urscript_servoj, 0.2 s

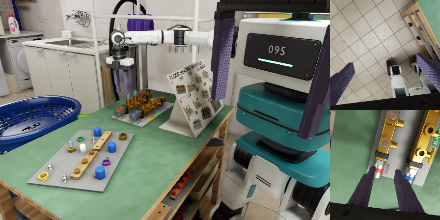R joints 109 96 -108 75 -94 92 -54, 303 -682 943, -4 -3 -100, -54 84 0, 39. L joints 115 32 -81 79 -72 115 -127, 474 183 1207, 0 0 -100, 0 -100 0, 128. Torso joints 389. Base. Camera 737 354 1328, -51 -76 -41, -83 55 1
servoj([1.8993, 1.6767, -1.8893, 1.3134, -1.6444, 1.5973, -0.9338]) # right
rq_move(178) # right
servoj([2.0107, 0.5506, -1.4150, 1.3769, -1.2503, 2.0081, -2.2135]) # left
rq_move(0) # left
set_torso([0.389])
set_base([0.000, 0.000, 0.0000])

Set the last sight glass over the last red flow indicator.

servoj([1.8666, 1.6005, -1.9026, 1.3220, -1.6204, 1.5652, -1.0182]) # right
set_base([0.000, 0.000, 0.0003])
